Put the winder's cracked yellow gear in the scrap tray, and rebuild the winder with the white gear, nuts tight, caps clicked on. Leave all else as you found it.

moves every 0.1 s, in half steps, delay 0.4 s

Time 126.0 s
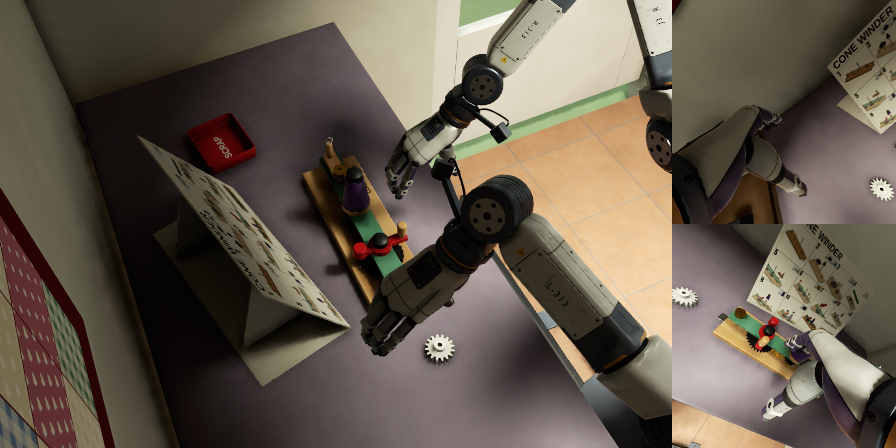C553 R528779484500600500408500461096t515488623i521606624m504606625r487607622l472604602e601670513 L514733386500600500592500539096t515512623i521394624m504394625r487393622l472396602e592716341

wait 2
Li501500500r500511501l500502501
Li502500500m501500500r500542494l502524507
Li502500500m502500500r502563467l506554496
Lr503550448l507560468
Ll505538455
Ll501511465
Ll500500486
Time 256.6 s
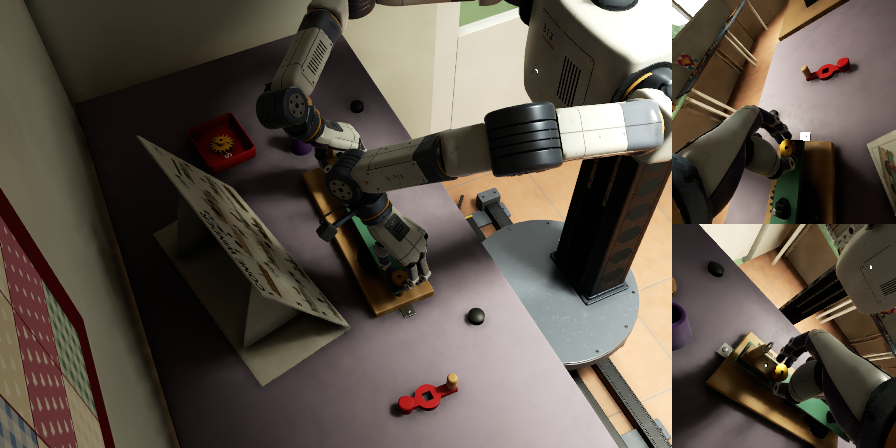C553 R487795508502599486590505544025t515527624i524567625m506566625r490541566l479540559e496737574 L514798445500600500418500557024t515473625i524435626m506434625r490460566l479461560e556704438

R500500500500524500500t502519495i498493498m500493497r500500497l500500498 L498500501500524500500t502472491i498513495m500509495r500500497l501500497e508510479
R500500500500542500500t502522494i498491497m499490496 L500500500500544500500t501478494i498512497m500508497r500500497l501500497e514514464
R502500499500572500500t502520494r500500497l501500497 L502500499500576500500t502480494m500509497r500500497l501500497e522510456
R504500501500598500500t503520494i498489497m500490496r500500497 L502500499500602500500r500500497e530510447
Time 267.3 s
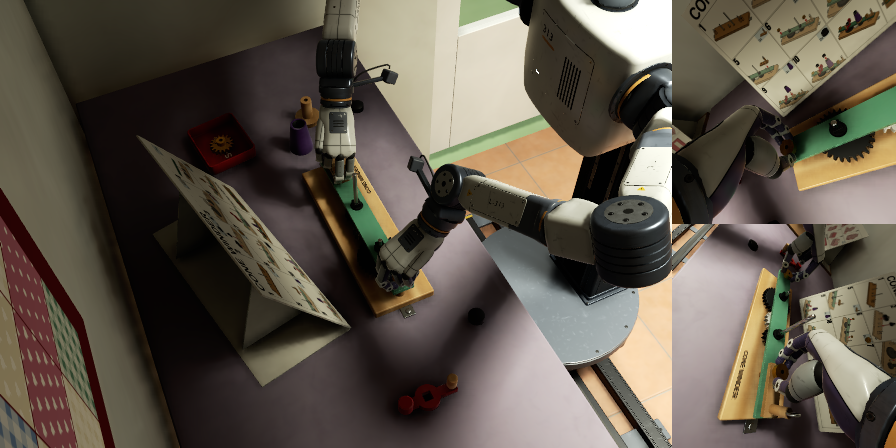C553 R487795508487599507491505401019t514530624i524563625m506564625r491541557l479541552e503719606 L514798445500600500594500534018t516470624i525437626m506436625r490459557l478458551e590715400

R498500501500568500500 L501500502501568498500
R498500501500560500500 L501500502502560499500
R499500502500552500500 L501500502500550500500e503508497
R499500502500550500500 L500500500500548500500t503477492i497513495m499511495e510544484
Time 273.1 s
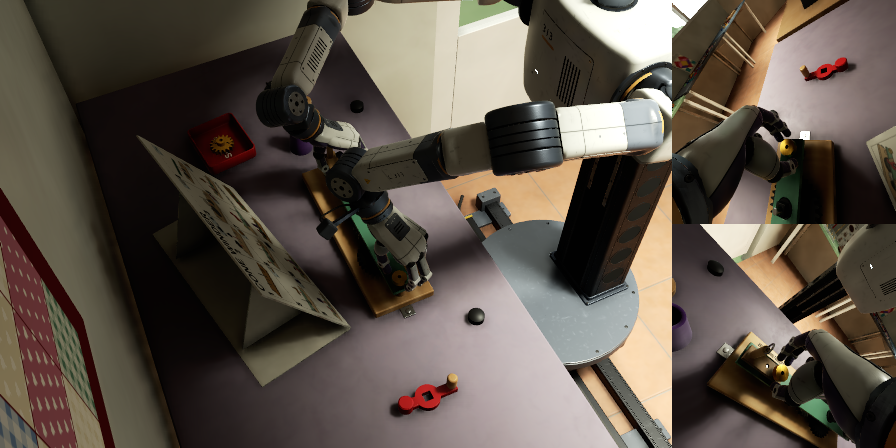C553 R487795509501599484590506544035t515522624i523572625m507572625r490540566l479539560e496735574 L514798445499600500418500557036t515478624i524428626m506428625r490460566l478460559e556703438

Rt500502500i500498500m500498500 Lt500498500i500503500m500502500
Rt500504500i500496500m500495500 Lt500495500i500506500m500504500
Ri500496500 Lm500504500
Rt500503500i500496500m500495500 Lt500496500i500506500m500504500
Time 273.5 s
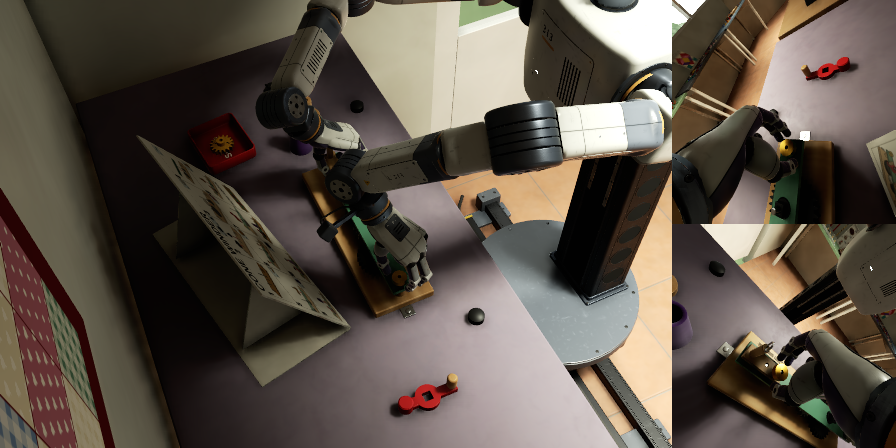C553 R487795508502599485590505544035t515522624i523572625m507572625r490540566l479539560e496735574 L514798445500600500418500557036t515478624i524428626m506428625r490460566l478460559e556704438

Rt500503500i500496500m500495500 L500500500500502500500t500497500i500506500m500504500
R500500500500502500500t500503500i500496500m500495500 Lt500497500i500504499m500504500
Rt499503500i500496500m500499500 Lt500499500i499500499m500504500
R500502500500504500500t499499500i500496500 L500500500500504500500t500501500m500504500e500504494
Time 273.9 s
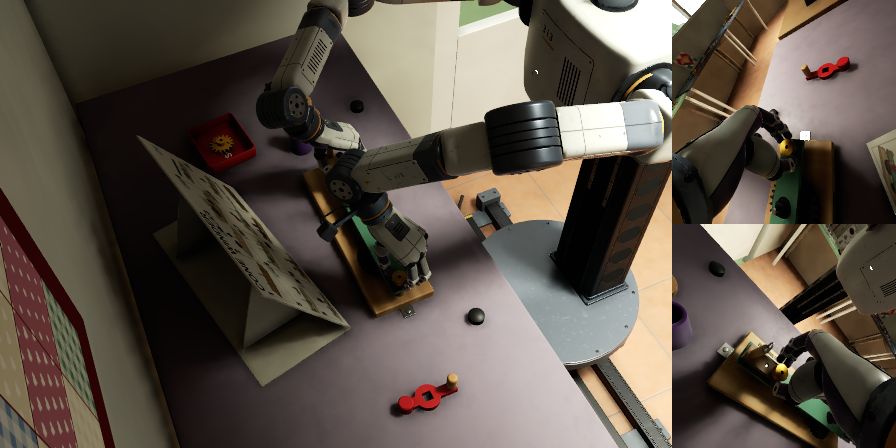C553 R487795508502599485590505544026t515526624i523567625m507566625r490540566l479539560e496735574 L514798445500600500418500557025t515474624i524434626m506433625r490460566l478460559e556704438

R500502500500508500500t500501500i500499500m500498499 L500500500500508500500t500499500i499502500m501500500e502508487
R500500500500520500500t501512497i499495498m499492497r500500498l500500499 L500500500500520500500t501488497i499508499m500505498r500500499l501500499e505510482
R500500500500534500500t502522494i499492497m499489496r500500497l500500497 L498502501500536500500t502479494i499511497m499508496r500500497l501500497e509514474
R502500499500562500500t502520494i499492497m499489496l501500497 L500502500500566500500i499511496m499509496e517524453
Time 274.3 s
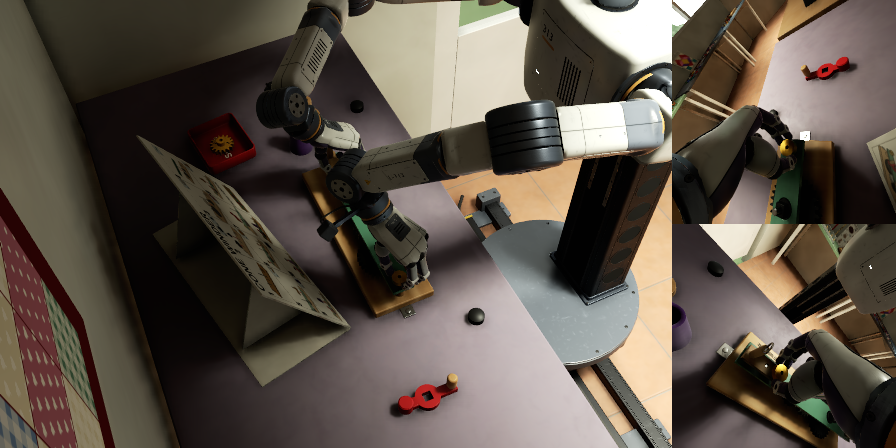C553 R487795508501599485590505542023t515527624i524563626m507565626r490540566l479539560e496735574 L514798445500600500419500559023t515473624i524435625m506436625r490460566l478460559e556704438

R502500499500592500500i499492498r500500497 L499500498500594500500t501480494i498513496m500509496r500500497l501500497e527510450
R502500499498610501500t502519494i498491498m500488496r500500497l501501497 L499500498500612500500t502477492i498514495m500510496r500500497l500500498e536504445
R502500499498614501500t502522493i498490497m499487495 L498500501498616501500t503474491i498515496m500511496l500500498e547512434
R501502498500616500500t502525491i498488496m499485494r500500497l500500498 L498500501501618502500t503473490i498515495r500500497l500500498
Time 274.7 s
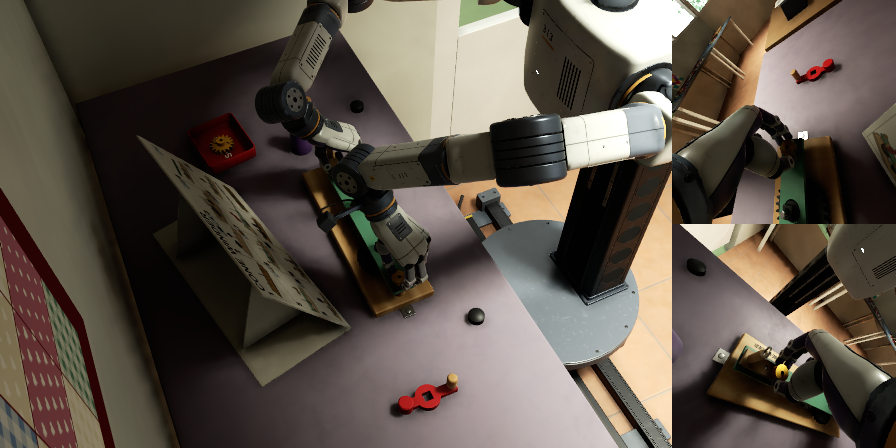C553 R487795508496599486600505509019t515529624i524562625m506564625r490540563l479539557e496735580 L514798445500600500446500584019t515471624i524436625m506438624r490460563l479460557e558707431

R499500498500614500500t503526490i498487495m499484493r500500497l500500498e521470577 L498500501501616502500i497516495m499512495l500499498e569514425
R499500498498604501500m500485493l500500498e522452558 L498500501500608500500r500499497l500499498
R498500499498588501500t502526490r500501498l500501498 L498500501500590500500t504474490l500499498e569524437
R498500501501578502500 L500500500500580500500e567530444
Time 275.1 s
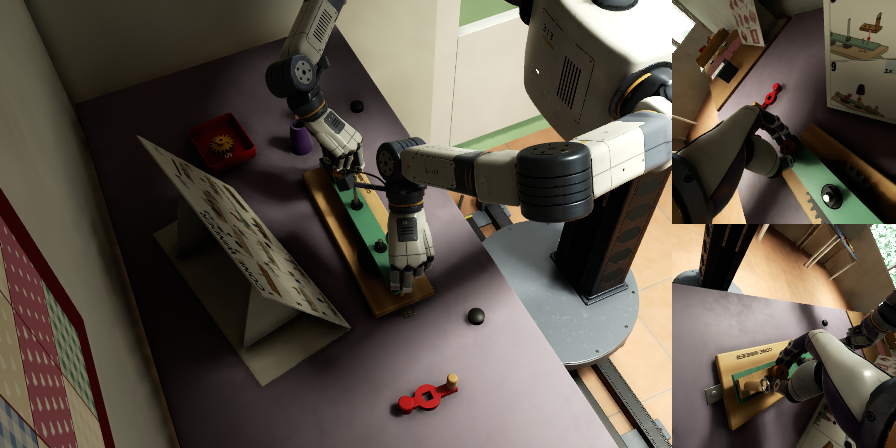C553 R487795508488599493581506441018t516529624i523562625m506563626r491540560l479540554e498734598 L514798445500600500516500599018t514470624i524436626m506438625r490460560l479460554e568708418

R498502501501574502500 L500500500501574502500r499499499l500499499
R498502501500570500500r499501499l500501499 L501500502501570502500
R499500502500566500500e503480495 L501500502500568500500
R499502502500566500500 L499500502500568500500i498517494r500499499l500500499
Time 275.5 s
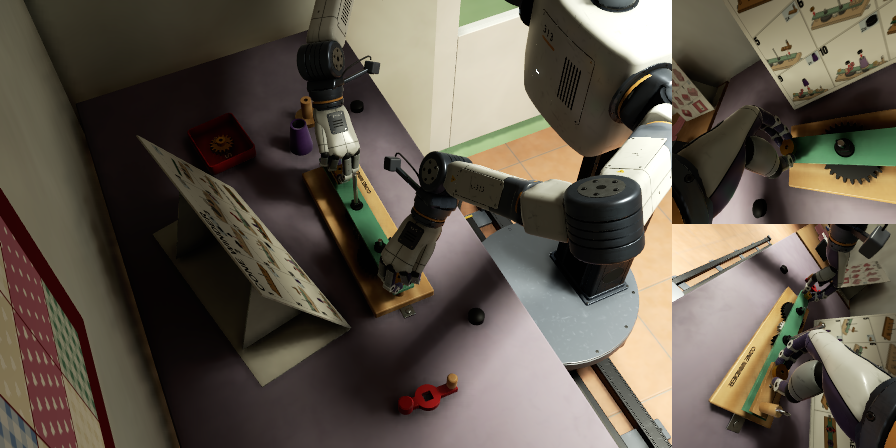C553 R487795508485599502526506404018t516530624i524562625m507564626r491541558l479540552e502723606 L514798445501600500576499565018t514470624i523436626m505438625r490459557l478459552e582713405

R499502502501568502500r500501499 L501500502500570500500e542492485
R496500501502570501500 L501502502500570500500
R496500501502570499500 L501502502501570498500
R497500503501562502500 L502500501502564499500
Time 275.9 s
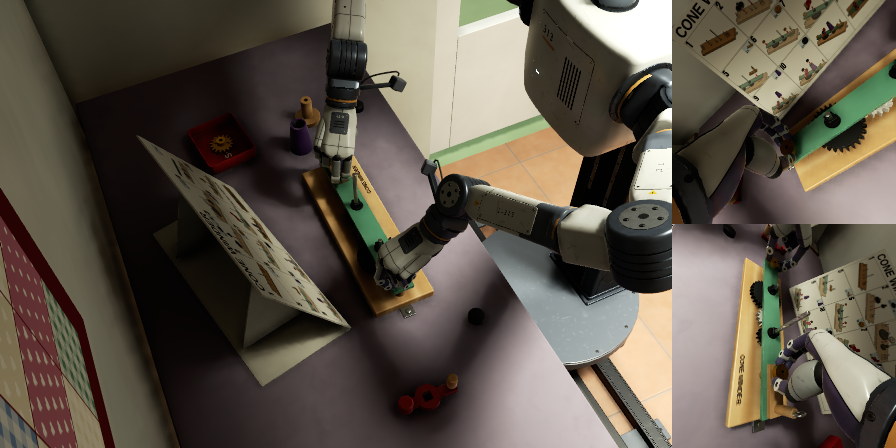C553 R488795508489599508472505404018t516530624i524562625m507564626r490542557l478541551e503718605 L514798445500600500599500514018t514470624i523436626m505438625r490458556l478458551e594714398

R497500503501552502500e492494461 L501500502500554500500
R499500502502550499500 L501500502500548500500e505528490
R499500502502548499500 L501500502500546500500e517566474
R499500502502550499500 L501500502500550500500e517586472
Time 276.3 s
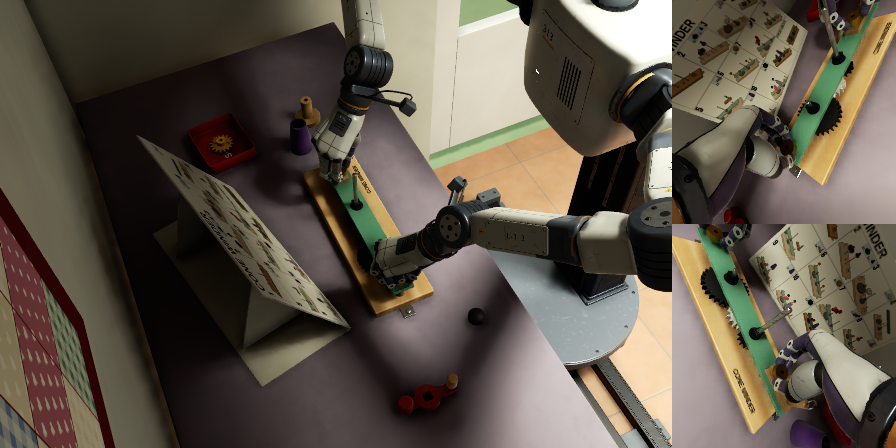C553 R487795508493599512432504427018t516530624i524562625m507564625r490542556l478541551e501718599 L514798445500600500594500467018t514470624i523436626m505438625r490458556l478458551e598710398

R499500502502558499500 L501500502500562500500e501588483
R497500503502570499500 L501500502500574500500e489594491
R497500503502578499500 L502500501500582500500e475590499
R497500505502592499500t500526490r500501499 L502502501500594500500
